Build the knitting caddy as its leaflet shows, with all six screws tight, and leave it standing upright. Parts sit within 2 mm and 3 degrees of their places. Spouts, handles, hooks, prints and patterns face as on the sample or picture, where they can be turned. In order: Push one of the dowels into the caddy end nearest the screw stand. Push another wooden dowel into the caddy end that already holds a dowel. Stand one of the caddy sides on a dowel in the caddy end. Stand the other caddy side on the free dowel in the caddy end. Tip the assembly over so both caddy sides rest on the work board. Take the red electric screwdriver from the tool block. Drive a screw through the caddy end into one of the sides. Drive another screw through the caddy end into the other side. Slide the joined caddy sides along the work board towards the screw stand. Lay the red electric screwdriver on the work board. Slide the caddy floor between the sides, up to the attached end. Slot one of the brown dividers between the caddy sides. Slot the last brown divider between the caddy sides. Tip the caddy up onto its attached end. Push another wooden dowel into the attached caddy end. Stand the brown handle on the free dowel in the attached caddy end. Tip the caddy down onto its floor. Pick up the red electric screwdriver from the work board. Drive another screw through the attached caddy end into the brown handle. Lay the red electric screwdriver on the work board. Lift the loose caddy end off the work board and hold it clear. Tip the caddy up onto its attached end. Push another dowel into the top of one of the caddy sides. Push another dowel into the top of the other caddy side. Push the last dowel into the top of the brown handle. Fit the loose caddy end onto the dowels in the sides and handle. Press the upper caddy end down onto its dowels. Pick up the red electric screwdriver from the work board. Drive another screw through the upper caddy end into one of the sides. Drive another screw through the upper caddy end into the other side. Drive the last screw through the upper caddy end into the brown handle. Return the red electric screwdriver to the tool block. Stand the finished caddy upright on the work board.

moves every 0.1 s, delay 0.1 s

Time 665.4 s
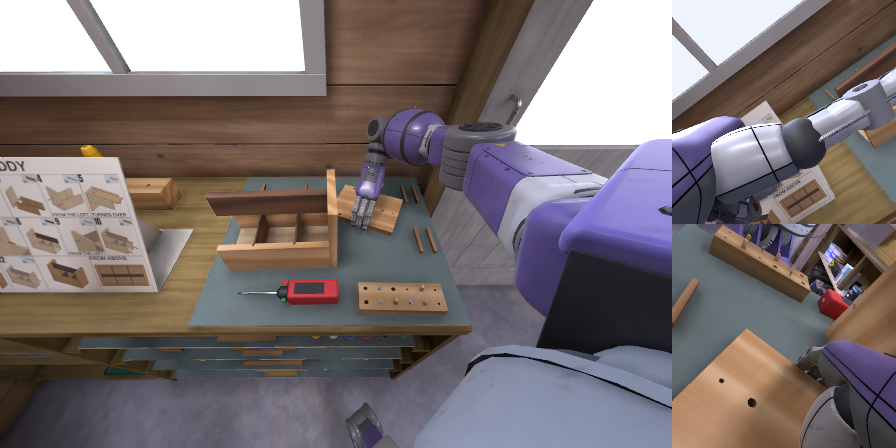C549 R525624369499600500465500406096t515464607i521622614m503620617r488619614e555553331 L398545268500600500503500400005t623481542i524455557m502467562r490462559e389533179 E464549

R502502498500504500500
R504502496500509500500
R505502495499511499500
R505502495499511499500
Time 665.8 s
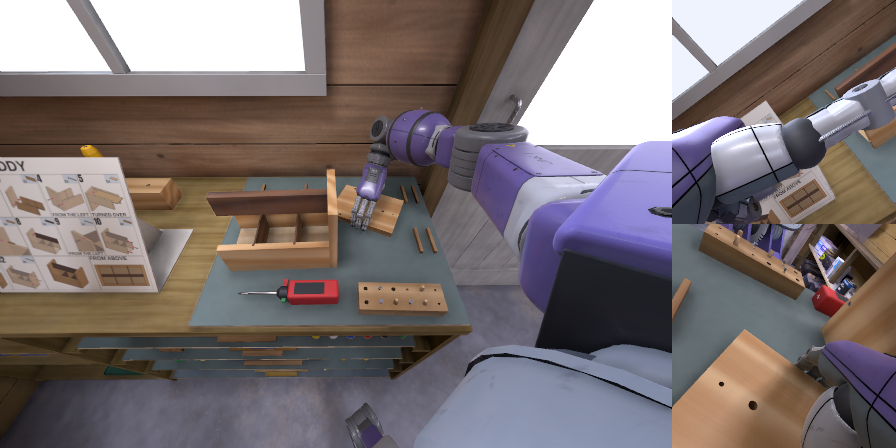C549 R526624368499600500456500410096t512464606i521622614m504620617r488620614e560553330 L398545268500600500503500400005t623481542i524455557m502467562r490462559e389533179 E464549

R503501497500508499500t503504504i499498501r499497501
hold
R501502500t504504503
hold
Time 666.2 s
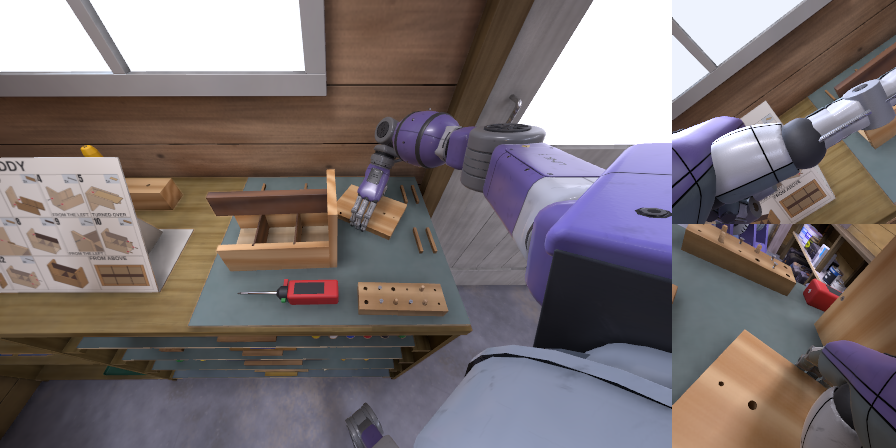C549 R527624367500600500451500413096t514465607i521622614m504620617r488619614e564553329 L398545268500600500503500400005t623481542i524455557m502467562r490462559e389533179 E464549

Rt502503502i500499500r499499501
Rt500501501m500499500r500499500
Rt499500501i500501500m500501500r500501500
Rt499499499i500502499m500502499r500501499
Rt500498498i500502498m500502498r500502498
Ri500503497m500503497r500503497
